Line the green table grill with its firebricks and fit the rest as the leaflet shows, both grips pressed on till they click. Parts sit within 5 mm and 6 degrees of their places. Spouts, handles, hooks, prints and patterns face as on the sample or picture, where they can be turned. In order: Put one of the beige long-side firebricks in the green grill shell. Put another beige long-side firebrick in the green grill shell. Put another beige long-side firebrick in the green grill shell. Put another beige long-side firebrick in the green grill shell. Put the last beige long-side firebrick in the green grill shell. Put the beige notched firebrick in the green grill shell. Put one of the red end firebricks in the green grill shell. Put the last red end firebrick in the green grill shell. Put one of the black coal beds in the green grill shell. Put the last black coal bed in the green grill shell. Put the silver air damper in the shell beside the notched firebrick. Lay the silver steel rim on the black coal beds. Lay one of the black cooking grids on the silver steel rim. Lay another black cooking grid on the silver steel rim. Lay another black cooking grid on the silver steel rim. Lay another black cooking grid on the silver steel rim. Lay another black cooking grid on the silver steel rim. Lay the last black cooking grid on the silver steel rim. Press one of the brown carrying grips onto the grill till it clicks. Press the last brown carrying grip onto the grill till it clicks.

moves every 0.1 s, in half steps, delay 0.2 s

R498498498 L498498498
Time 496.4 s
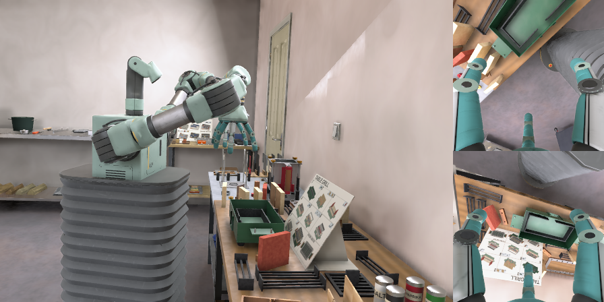C507 R508538593499600500516500599142t500418647i571541647m429541647e495496526 L504541668500600500484500401142t500582647i571459647m429459647e456476719

hold
L496496502500498500500
L496496506498494498500
L495496514498490498500
L495496520496486496500
L495496526494482496500
L494498532492478496500e473524527
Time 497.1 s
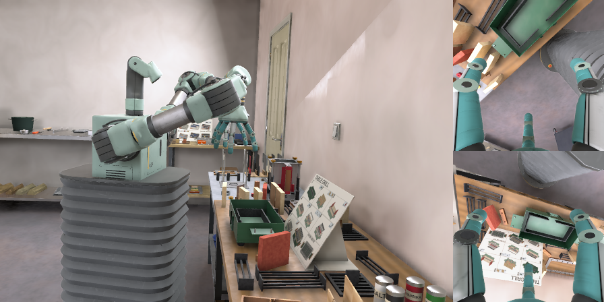C507 R508538593499600500516500599142t500418647i571541647m429541647e495496526 L504541668500600499486499401142t500582647i571459647m429459647e455477720

L494500538490476498500e470530532
L492502542488472499500e466536534
L490506545486470499500
L490510545484466499500
